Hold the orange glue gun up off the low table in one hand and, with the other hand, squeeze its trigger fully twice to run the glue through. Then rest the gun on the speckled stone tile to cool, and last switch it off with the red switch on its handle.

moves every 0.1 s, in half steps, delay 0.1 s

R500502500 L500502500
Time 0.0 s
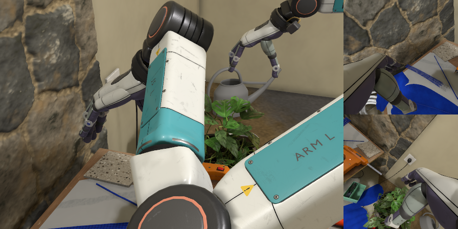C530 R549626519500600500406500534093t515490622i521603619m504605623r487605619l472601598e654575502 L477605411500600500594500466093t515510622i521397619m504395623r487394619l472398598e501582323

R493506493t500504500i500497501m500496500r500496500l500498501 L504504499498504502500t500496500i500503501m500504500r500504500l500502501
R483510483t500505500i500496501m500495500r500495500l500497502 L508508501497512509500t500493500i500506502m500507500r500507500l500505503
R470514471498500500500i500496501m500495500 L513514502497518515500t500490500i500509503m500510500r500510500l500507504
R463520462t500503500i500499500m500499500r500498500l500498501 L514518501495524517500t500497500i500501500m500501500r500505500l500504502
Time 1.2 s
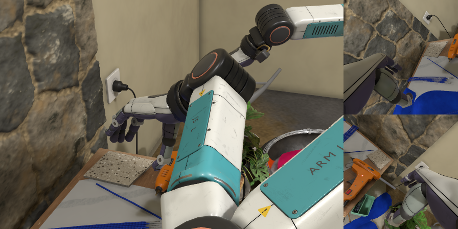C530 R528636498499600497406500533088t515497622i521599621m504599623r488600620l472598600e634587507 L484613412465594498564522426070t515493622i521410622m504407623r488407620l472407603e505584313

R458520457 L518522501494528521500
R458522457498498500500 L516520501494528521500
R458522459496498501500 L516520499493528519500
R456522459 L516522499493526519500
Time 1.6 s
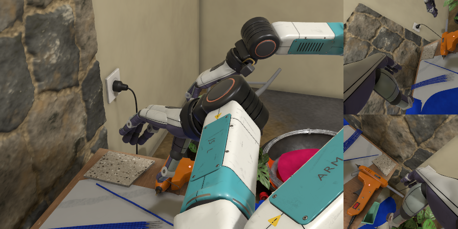C530 R518641489499600495405501532088t515497622i521599621m504599623r488600620l472598600e624598502 L487617412451587503542527414075t515497622i521408622m504407623r488407620l472407603e508584308

R456524459498500502500 L518522499493526519500
R458522457498500502500 L516522499495528519500
R458522457 L516522499495528519500
R458522459498500500500 L516522499493528519500
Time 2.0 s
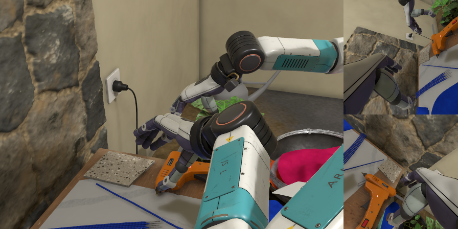C530 R508645480498600493405500532088t515497622i521599621m504599623r488600620l472598600e614607495 L490621412439579511519528406075t515498622i521408622m504407623r488407620l472407603e511583303

R463520464496500503500 L514518499493524518500
R473514472 L510514500496518513500
R485510482 L506510499499510508500
R493504493 L504506499498504502500
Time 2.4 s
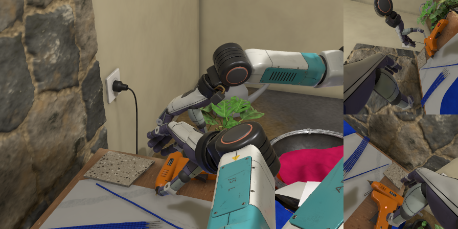C530 R501649473497600492405500532088t515497622i521599621m504599623r488600620l472598600e606612489 L493624412432572518501525403075t515498622i521408622m504407623r488407620l472407603e513583300

hold
L500500500500500500500
hold
L500502500
hold
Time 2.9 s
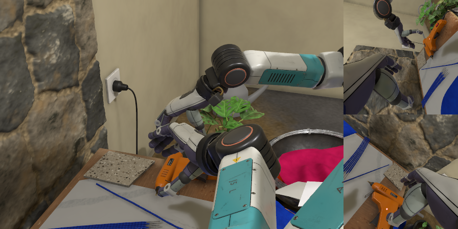C530 R501649473497600492405500532088t515497622i521599621m504599623r488600620l472598600e605613488 L493624412432571518500525403075t515498622i521408622m504407623r488407620l472407603e513583299

hold
R502504500 L500504500e494492501
hold
hold
hold
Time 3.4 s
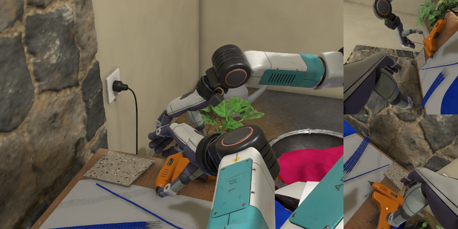C530 R501649473497600492405500532088t515497622i521599621m504599623r488600620l472598600e606613488 L493625412432571518500525403075t515498622i521408622m504407623r488407620l472407603e513582300

R488520488 L504508501499508504500
R477540474 L508514501496516511500
R474554466 L512518498495522517500
R476562470500500500500 L516520499494528521500
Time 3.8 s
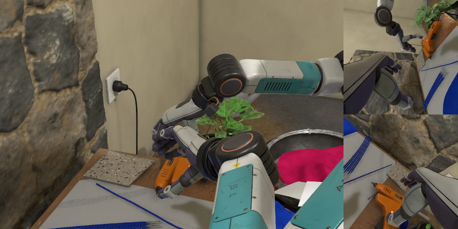C530 R498655469497600492405500532088t515497622i521599621m504599623r488600620l472598600e603615485 L494626413430568522491523403075t515498622i521408622m504407623r488407620l472407603e513582299

R487566482 L516522499494530521500
R497560494 L516524499494530521500
R502544500 L516524499494530521500
R500528500 L516524499493530519500
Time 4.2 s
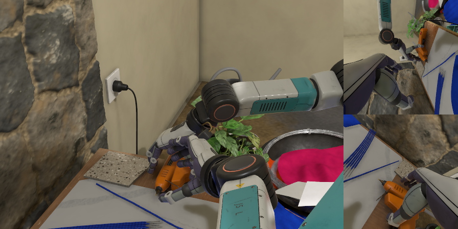C530 R495668466498600492405500532088t515497622i521599621m504599623r488600620l472598600e601618479 L497630413426557536466515407075t515498622i521408622m504407623r488407620l472407603e515581296

R500514500 L514522498493528519500
L514520498494528521500
L512518498495524517500
L508514501496516511500
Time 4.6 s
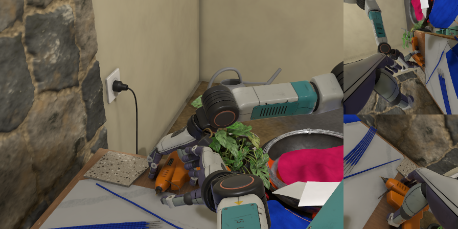C530 R495670466497600492405500532088t515497622i521599621m504599623r488600620l472598600e601619478 L500634413427548549446504416075t515498622i521408622m504407623r488407620l472407603e516581295

L504510499497508507500
hold
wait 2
Rt500503500i500497501m500497500r500497500l500501499
Rt500506500i500494502m500493500r500494500l500499501
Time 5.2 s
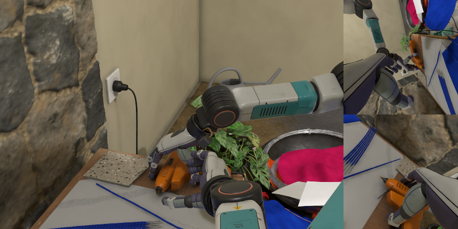C530 R495670466497600492405500532087t515497622i521599621m504599623r488600620l472598600e601619478 L501635413428545552441500419075t515498622i521408622m504407623r488407620l472407603e516581294

Rt500509500i500491502m500490500r500491500l500496502
Rt500511500i500489502m500489500r500489500l500495503
Rt500510500i500489501m500489500r500489500l501494503
Rt500509500i500489500m500489500r500489500l501494503
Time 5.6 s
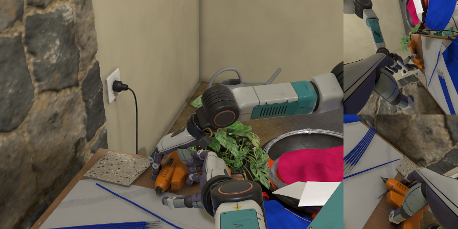C530 R495670466497600492405500532067t515506622i521588623m504588623r488589620l472594602e601619478 L501635413428545552441500419075t515498622i521408622m504407623r488407620l472407603e516581294

Rt500502500i500499500m500499500r500496500l501492503
Rt501517499i500494501m500498500r500499500l500493502
Rt502532495i499489501m500495499r500498500
Rt502536493i499484500m500492498
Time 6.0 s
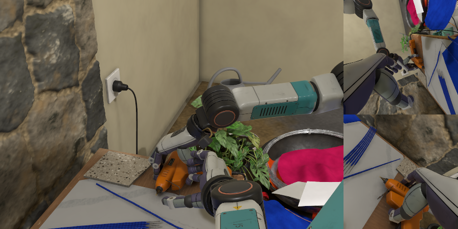C530 R495670466497600492405500532064t516507622i521585623m504586623r487586620l472585605e601619478 L501635413428545552441500419075t515498622i521408622m504407623r488407620l472407603e516581294

Rt501536492i499480499m500488498l500499501
Ri500479499m500487498l500496501
R500496500
R500486500m501487498l501500500
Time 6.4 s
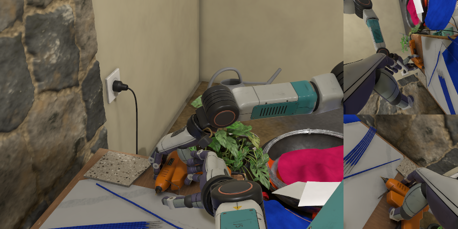C530 R495670466497600492405500532062t516509622i521585623m504586623r487586620l472584606e601619478 L501635413428545552441500419075t515498622i521408622m504407623r488407620l472407603e516581294

R498464500r501496500l500502500
R496440501
R492432503500506500500l500499500
R491444506500518500500e480496502
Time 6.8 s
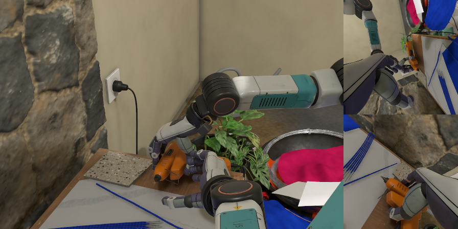C530 R495663466497600491405500532062t516508623i521584623m504585623r488586620l472585606e600618480 L501635413428545552441500419075t515498622i521408622m504407623r488407620l472407603e516581294

R485456509500528500500
R481462509500532500500t500535491l500502500
R481468507500528498500
R485476507502522498500
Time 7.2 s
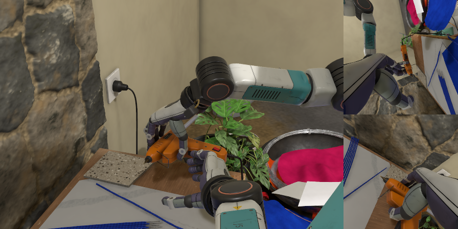C530 R491651468495600492414500551062t515508623i521584623m504585623r488586620l472585606e596619477 L501635413428545552441500419075t515498622i521408622m504407623r488407620l472407603e516581294

R491486506502514500500
Rl500498500
hold
hold
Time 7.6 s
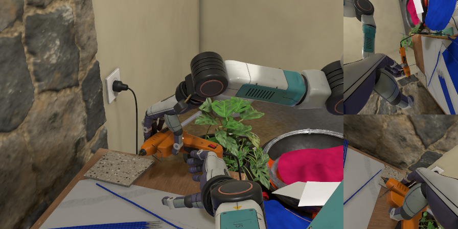C530 R489649469494600493419500559062t515508623i521584623m504585623r488586620l473585605e592619475 L501635413428545552441500419075t515498622i521408622m504407623r488407620l472407603e516581294

Rl500504499
R500500500500500498500 L508502511
Rl500505499 L520506533e475506533
L534510555498500502500e466518557
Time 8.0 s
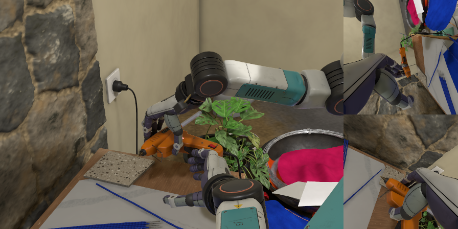C530 R489649469495600492419500559062t515508623i521584623m504585623r488586620l473588605e592619475 L502635415428545552441500419075t515498622i521408622m504407623r488407620l472407603e516581295

L546512575497500505500
Rl500499500 L554512586494498503500
L557512589494498503500
L557514589496500503500
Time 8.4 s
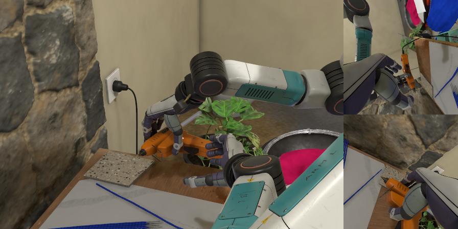C530 R489649469495600492419500558062t515508623i521584623m504585623r488586620l473589604e592619475 L512638432426545550442496419075t515498622i521408622m504407623r488407620l472407603e509588311

Rl499503499 L557514589496500503500e493542607
L547516589497500505500e499534606
L528522586e503526597
Rl500503499 L503528575
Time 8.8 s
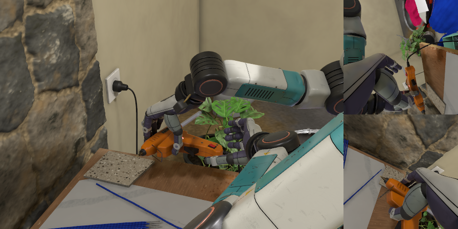C530 R489648469495600492419500558062t515508623i521584623m504585623r488586620l472591603e592619475 L523641451425544549442493419075t515498622i521408622m504407623r488407620l472407603e509598335

L471532556500500500500
L452532539
L450532529
Rl500499501 L462526523
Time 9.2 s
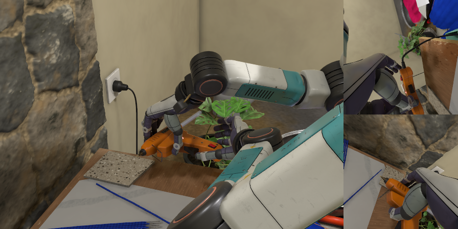C530 R489648469495600492419500558062t515508623i521584623m504585623r488586620l472594602e592619475 L517647463424544549443492418075t515498622i521408622m504407623r488407620l472407603e510601347

L474516515
L487508508
Rl500498501 L494504503
R502500500
